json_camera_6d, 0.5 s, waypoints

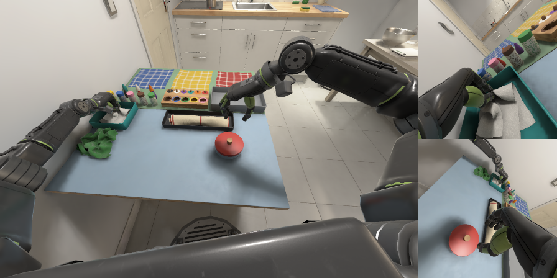R 91 -79 475, 0 61 79, -96 -22 17, 48, tips 15 15 125, 21 78 125, 4 79 125, -12 78 122, -28 81 109. L -483 -165 731, -5 23 97, -6 97 -23, 0, tips 19 -41 124, 22 -54 127, 3 -44 124, -12 -47 122, -28 -49 110. Base. Camera 517, 0 -61 -79
{"right": {"position": [0.091, -0.079, 0.475], "rotation": [-0.279, 0.758, -0.590, -0.960, -0.218, 0.174], "gripper": 0.048, "thumb": [0.015, 0.015, 0.125], "index": [0.021, 0.078, 0.125], "middle": [0.004, 0.079, 0.125], "ring": [-0.012, 0.078, 0.122], "little": [-0.028, 0.081, 0.109]}, "left": {"position": [-0.483, -0.165, 0.731], "rotation": [0.997, 0.072, 0.032, -0.063, 0.970, -0.234], "gripper": 0.000, "thumb": [0.019, -0.041, 0.124], "index": [0.022, -0.054, 0.127], "middle": [0.003, -0.044, 0.124], "ring": [-0.012, -0.047, 0.122], "little": [-0.028, -0.049, 0.110]}, "base": [0.000, 0.000, 0.000]}

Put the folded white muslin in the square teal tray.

{"right": {"position": [0.091, -0.079, 0.475], "rotation": [-0.279, 0.757, -0.590, -0.960, -0.219, 0.173], "gripper": 0.049, "thumb": [0.015, 0.015, 0.125], "index": [0.021, 0.078, 0.125], "middle": [0.004, 0.079, 0.125], "ring": [-0.012, 0.079, 0.122], "little": [-0.028, 0.081, 0.109]}, "left": {"position": [-0.482, -0.166, 0.741], "rotation": [0.997, 0.072, 0.032, -0.064, 0.974, -0.216], "gripper": 0.000, "thumb": [0.021, -0.079, 0.103], "index": [0.018, -0.027, 0.114], "middle": [0.006, -0.036, 0.119], "ring": [-0.012, -0.048, 0.122], "little": [-0.028, -0.049, 0.110]}, "base": [0.000, 0.000, 0.000]}
